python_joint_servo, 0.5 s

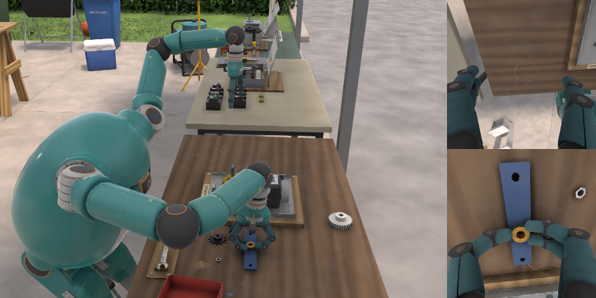R joints 114 55 -75 98 97 -91 -120, 507 -101 13, -7 -1 -100, -99 -15 7, 17, tips 0 -21 129, 12 13 131, -12 15 131. L joints 72 134 -33 99 -53 99 -85, 349 499 237, 0 0 -100, 0 -100 0, 126, tips 0 75 145, 12 -74 147, -12 -74 147. Torso joints 352. Base. Camera 651 -1141 829, -19 88 -44, 98 21 0
right.servo_j([1.983, 0.956, -1.307, 1.714, 1.699, -1.580, -2.087])
right.gripper.move(0.017)
right.move_thumb(0.000, -0.021, 0.129)
right.move_index(0.012, 0.013, 0.131)
right.move_middle(-0.012, 0.015, 0.131)
left.servo_j([1.261, 2.345, -0.576, 1.735, -0.928, 1.732, -1.481])
left.gripper.move(0.126)
left.move_thumb(0.000, 0.075, 0.145)
left.move_index(0.012, -0.074, 0.147)
left.move_middle(-0.012, -0.074, 0.147)
torso.move(0.352)
base.move(0.000, 0.000, 0.000)

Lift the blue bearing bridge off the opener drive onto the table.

right.servo_j([1.972, 0.953, -1.310, 1.715, 1.689, -1.571, -2.086])
right.gripper.move(0.003)
right.move_thumb(0.000, -0.010, 0.124)
right.move_index(0.012, 0.004, 0.126)
right.move_middle(-0.012, 0.004, 0.125)
